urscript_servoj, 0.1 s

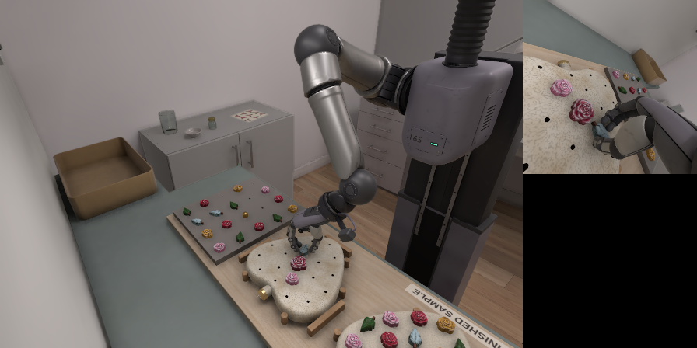R joints 120 5 38 112 87 69 -25, 440 -64 66, 0 0 -100, 52 -85 0, 19, tips 12 23 105, 20 56 106, 5 53 105, -9 36 47. Torso joints 835. Base. Camera 808 309 569, -49 -71 -51, -81 59 -5
servoj([2.0967, 0.0877, 0.6575, 1.9508, 1.5131, 1.2067, -0.4320])
rq_move(194)
set_thumb([0.012, 0.023, 0.105])
set_index([0.020, 0.056, 0.106])
set_middle([0.005, 0.053, 0.105])
set_ring([-0.009, 0.036, 0.047])
set_torso([0.835])
set_base([0.000, 0.000, 0.0000])

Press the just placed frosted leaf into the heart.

servoj([2.1323, 0.0811, 0.6588, 1.9677, 1.5230, 1.2389, -0.4328])
rq_move(161)
set_thumb([0.013, 0.017, 0.105])
set_index([0.020, 0.062, 0.106])
set_middle([0.005, 0.062, 0.106])
set_ring([-0.009, 0.034, 0.053])
